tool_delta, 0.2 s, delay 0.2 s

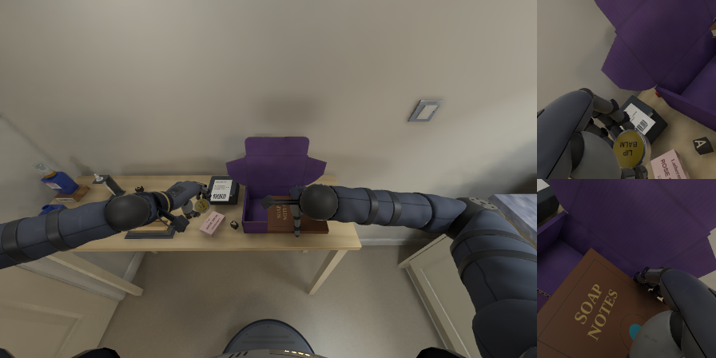R 83 481 318, 0 100 0, -1 0 100, 96, tips 17 -26 116, 22 113 120, 5 113 122, -12 112 119, -28 105 102. L -212 467 337, 10 97 24, -36 26 -90, 40, tips 15 -17 124, 22 -72 126, 5 -72 125, -12 -65 122, -28 -67 110. Base. Head 0 46. Camera 647, 0 72 70, 100 0 0

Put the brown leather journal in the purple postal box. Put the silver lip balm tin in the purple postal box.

R501500499500500500500t493517505i499474506m501489502r500485504l500501499 L499501499500500500485t502466490i499521494m500513496r500500500l500500500 E501500
